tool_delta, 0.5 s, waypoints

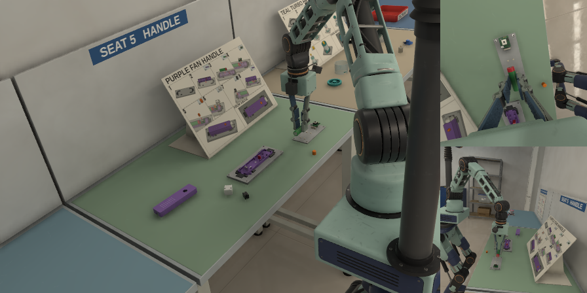R 162 726 1292, -1 100 1, 76 1 -65, 17. Base. Camera 785, -7 51 86, 99 14 0

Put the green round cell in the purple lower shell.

R338465488499499500483 B500500500
